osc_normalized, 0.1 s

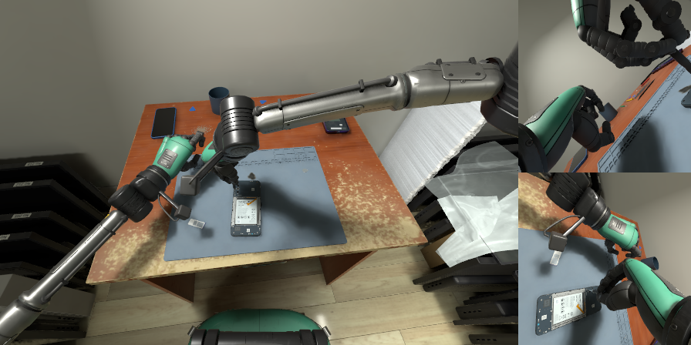R 438 67 850, 4 -26 -97, 62 77 -18, 0, tips 15 36 125, 21 47 122, 4 52 123, -9 33 67, -19 34 62. L 555 162 822, 74 -24 -63, -53 37 -76, 11, tips 17 -29 106, 18 -65 108, 7 -44 74, -10 -40 66, -21 -39 60. Base. Head 0 44. Camera 148 0 1257, 60 0 -80, 0 -100 0

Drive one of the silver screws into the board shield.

[0.000, -0.002, 0.000, 0.002, -0.003, 0.282, 1.00, 0.000, 0.000, 0.000, 0.000, 0.000, 0.000, 0.000, 0.000, 0.000, 0.000, 0.000, 0.000, 0.000, 0.000, 0.000, 0.000, 0.000, 0.000, 0.000, 0.000, 0.000, 0.77, 0.000, 0.000, 0.000, 0.000, 0.000, 0.000, 0.000, 0.000, 0.000, 0.000, 0.000, 0.000, 0.000, 0.000, 0.000, 0.000, 0.000, 0.000, 0.000, 0.000]
